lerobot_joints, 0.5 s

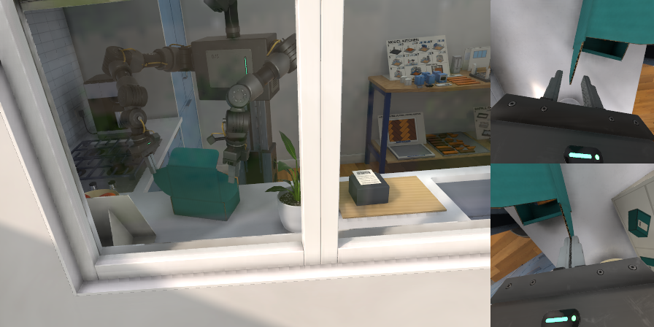R joints 102 18 -124 79 -53 21 -112, 609 -161 196, 0 18 -98, 100 -4 0, 2. L joints 104 17 -128 79 -50 24 -114, 613 167 197, 0 -17 -99, -100 1 0, 36. Torso joints 935. Base. Camera 1636 615 779, -84 -33 -43, -32 94 -9
{"right_j1.pos": 102.3, "right_j2.pos": 18.1, "right_j3.pos": -123.7, "right_j4.pos": 79.5, "right_j5.pos": -52.8, "right_j6.pos": 21.1, "right_j7.pos": -112.4, "right_grip.pos": 2, "left_j1.pos": 103.8, "left_j2.pos": 17.1, "left_j3.pos": -127.6, "left_j4.pos": 78.8, "left_j5.pos": -49.8, "left_j6.pos": 23.5, "left_j7.pos": -114.4, "left_grip.pos": 33, "t1.pos": 935.3, "forward.pos": 0.0, "left.pos": 0.0, "turn_left.pos": 0.0}

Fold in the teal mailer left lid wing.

{"right_j1.pos": 102.1, "right_j2.pos": 18.1, "right_j3.pos": -123.7, "right_j4.pos": 79.3, "right_j5.pos": -52.8, "right_j6.pos": 21.1, "right_j7.pos": -112.5, "right_grip.pos": 0, "left_j1.pos": 103.8, "left_j2.pos": 17.0, "left_j3.pos": -127.7, "left_j4.pos": 78.7, "left_j5.pos": -49.8, "left_j6.pos": 23.6, "left_j7.pos": -114.5, "left_grip.pos": 0, "t1.pos": 935.2, "forward.pos": 0.2, "left.pos": 0.0, "turn_left.pos": 0.0}
